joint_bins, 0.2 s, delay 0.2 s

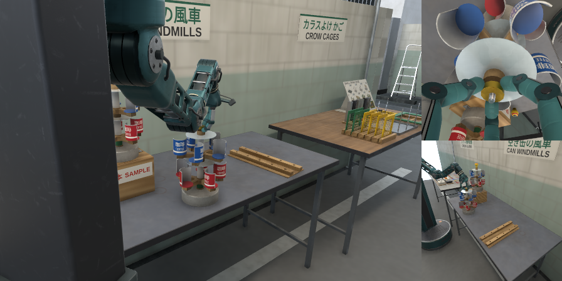R joints -11 53 68 3 -79 -163, 677 156 312, 0 24 -97, -100 2 1, 25, tips 0 -20 151, 18 11 152, -18 11 152. Torso joints 716. Base. Camera -356 -364 643, 86 40 -32, 43 -90 2

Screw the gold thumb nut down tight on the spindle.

117 126 132 79 113 191 16 128 129 128 127 127 128 129 127 128 128 128 128 128
